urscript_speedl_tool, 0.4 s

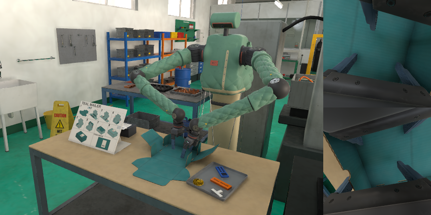R 121 702 1496, 1 100 0, -52 1 -85, 110. L 175 728 1425, -23 96 14, 52 0 86, 109. Base. Camera 745, 1 29 96, 100 -2 0

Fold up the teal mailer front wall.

speedl(in_tool([-0.003, 0.002, 0.055, 0.04, 0.01, 0.01]), a=5) # right
rq_move(1) # right
speedl(in_tool([0.000, 0.000, 0.000, 0.00, 0.00, 0.00]), a=5) # left
rq_move(1) # left
set_base([0.000, 0.000, 0.000])
